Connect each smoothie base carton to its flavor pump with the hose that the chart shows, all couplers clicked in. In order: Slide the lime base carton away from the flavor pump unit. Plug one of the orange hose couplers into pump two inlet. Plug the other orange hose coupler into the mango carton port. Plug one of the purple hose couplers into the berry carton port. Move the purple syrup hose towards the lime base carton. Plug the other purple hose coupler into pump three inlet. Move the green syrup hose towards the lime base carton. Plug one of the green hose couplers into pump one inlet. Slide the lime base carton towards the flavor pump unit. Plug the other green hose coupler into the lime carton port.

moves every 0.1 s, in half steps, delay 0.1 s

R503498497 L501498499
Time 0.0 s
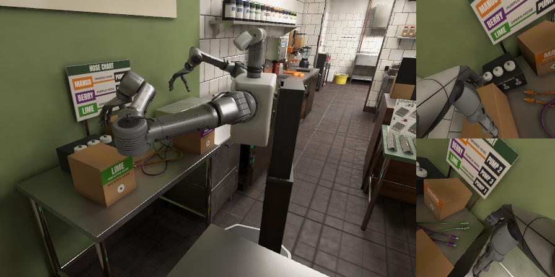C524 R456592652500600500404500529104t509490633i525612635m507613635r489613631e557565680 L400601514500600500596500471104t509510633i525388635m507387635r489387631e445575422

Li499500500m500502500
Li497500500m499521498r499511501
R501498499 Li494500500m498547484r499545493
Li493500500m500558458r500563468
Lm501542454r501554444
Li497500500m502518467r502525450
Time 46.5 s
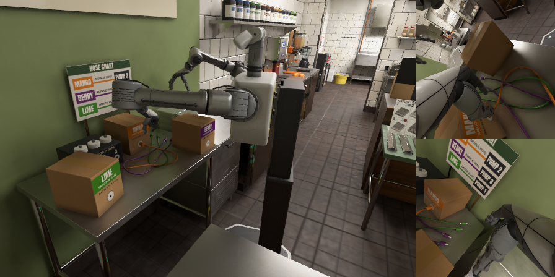C524 R456591652500600500404500529104t509490633i525612635m507613635r489613631e557564680 L421631571471595515434491426018t515473634i517425636m506453580r489456571e432555464

R503452497e494460500 L503454497e499460504
R503444497e493454499 L503444497e499452501
R503440497e492452500 L503440497e500452503
R503444497e493454499 L500444497e500454503
R503456497e493462499 L500458497e499464504
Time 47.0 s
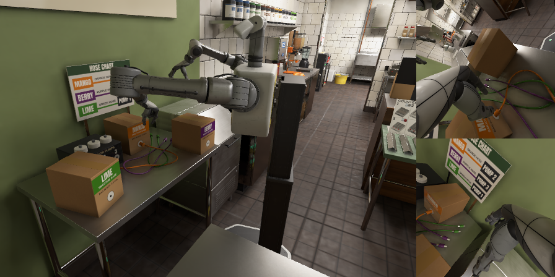C524 R456578652500600500404500529104t509490633i525612635m507613635r489613631e556554680 L421618571471595515434491426018t515473634i517425636m506453580r489456571e432543464

R500456497e493462499 L501456499e499462504
R500454497e493460499 L503454497e499460504
R503458497e494462500 L503458497e499462504
R504470496e497468500 L503472497e498470506
L503486497
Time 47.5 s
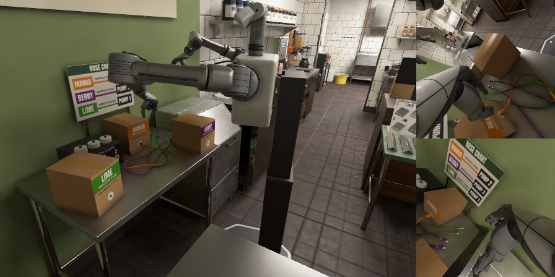C524 R456568652500600500404500529104t509490633i525612635m507613635r489613631e556542680 L421608571471595515434491426018t515473634i517425636m506453580r489456571e432532464

hold
hold
hold
hold
B500499499
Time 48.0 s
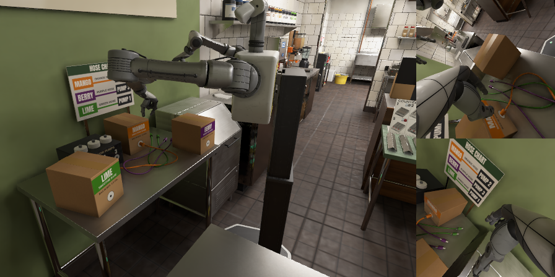C524 R456567652500600500404500529104t509490633i525612635m507613635r489613631e557540680 L421607571471595514434491426018t515473634i517425636m506453580r489456571e432530464

R503496497 B500495490
B500489475
B500481459
B500474445
B499469435
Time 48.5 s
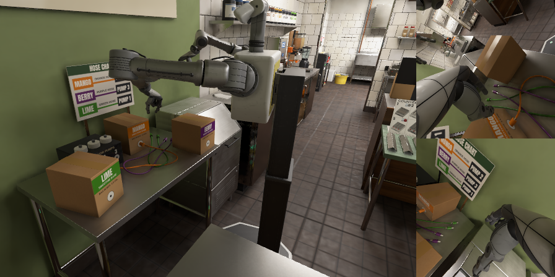C524 R468567665500600500407500536104t509490633i525612635m507613635r489613631e568540684 L427607587473595518428492431018t515473634i517425636m506453580r489456571e429530477

B499466429
B499466427
B499467430
B499471438
B500476449
